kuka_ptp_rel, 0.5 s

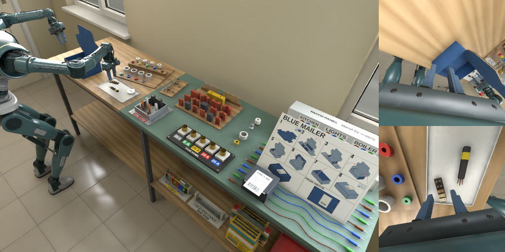R joints 78 49 -81 79 82 -88 100, 534 -325 874, -1 0 -100, -95 -33 1, 42. L joints 85 54 -81 89 114 -77 65, 504 204 970, -1 -53 -85, 54 -72 44, 29. Torso joints 363. Base. Camera -266 -1717 1810, 56 49 -67, 66 -75 1

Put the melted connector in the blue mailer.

R: PTP_REL {A1 -2.92, A2 -0.65, A3 -0.41, A4 -1.11, A5 -1.26, A6 3.17, A7 -0.63}
L: PTP_REL {A1 0.01, A2 -0.06, A3 -0.01, A4 -0.07, A5 -0.01, A6 -0.01, A7 0.00}
